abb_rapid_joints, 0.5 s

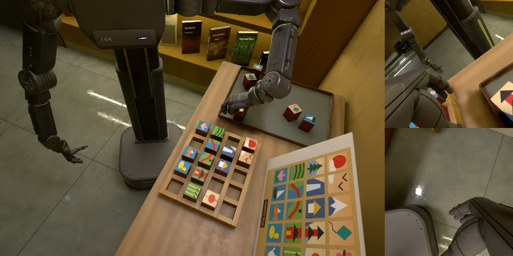R joints 5 32 -57 28 107 -33 11, 179 -331 550, -40 68 -61, 43 -45 -78, 81, tips 13 -10 103, 18 89 104, 3 90 105, -11 90 102, -24 88 86. L joints 88 91 -114 109 120 -71 -107, 301 368 960, 1 -1 -100, 38 93 0, 51, tips 13 -7 105, 20 -71 105, 5 -71 105, -8 -35 53, -18 -33 49. Torso joints 815. Base. Camera 818 113 1608, -58 11 -81, 13 99 4
T_ROB_R: MoveAbsJ [5.3,32.0,-57.3,28.3,106.9,-33.2,10.8], vmax, fine, tool0;
T_ROB_R: g_MoveTo 80.6;
T_ROB_R: Set_thumb [12.5,-10.4,103.3];
T_ROB_R: Set_index [17.7,89.0,104.3];
T_ROB_R: Set_middle [3.3,89.7,105.3];
T_ROB_R: Set_ring [-10.5,89.9,102.2];
T_ROB_R: Set_little [-23.7,87.9,85.7];
T_ROB_L: MoveAbsJ [88.0,91.0,-114.3,109.4,120.3,-71.3,-107.2], vmax, fine, tool0;
T_ROB_L: g_MoveTo 51.4;
T_ROB_L: Set_thumb [12.7,-7.2,104.5];
T_ROB_L: Set_index [19.9,-71.0,105.4];
T_ROB_L: Set_middle [5.0,-71.3,105.4];
T_ROB_L: Set_ring [-8.2,-34.5,52.9];
T_ROB_L: Set_little [-18.2,-32.9,49.4];
Set_torso [815.4];
Set_base [0.0,0.0,0.0];

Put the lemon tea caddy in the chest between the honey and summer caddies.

T_ROB_R: MoveAbsJ [5.5,31.7,-57.2,27.8,106.9,-33.4,10.5], vmax, fine, tool0;
T_ROB_R: Set_thumb [12.5,-10.3,103.3];
T_ROB_R: Set_index [17.8,89.0,104.3];
T_ROB_R: Set_ring [-10.6,89.9,102.2];
T_ROB_L: MoveAbsJ [87.9,102.4,-118.6,107.9,118.6,-72.5,-115.5], vmax, fine, tool0;
T_ROB_L: g_MoveTo 51.9;
T_ROB_L: Set_thumb [12.9,-7.3,104.5];
T_ROB_L: Set_index [19.9,-71.5,105.4];
T_ROB_L: Set_middle [4.9,-71.5,105.5];
T_ROB_L: Set_ring [-8.2,-34.5,54.6];
T_ROB_L: Set_little [-18.0,-32.9,49.8];
